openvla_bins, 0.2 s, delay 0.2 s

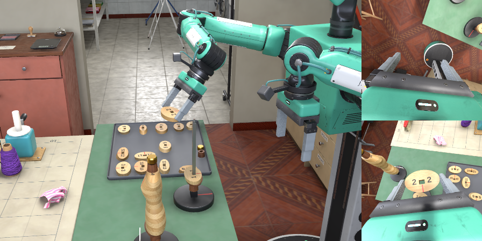R -26 -31 1350, -58 81 10, -42 -40 82, 91. L 260 52 1003, 1 90 44, -26 -42 87, 110. Base. Camera 1714, -1 -90 -44

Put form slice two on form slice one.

148 127 125 128 146 137 170 128 128 128 128 128 128 255 128 128 128
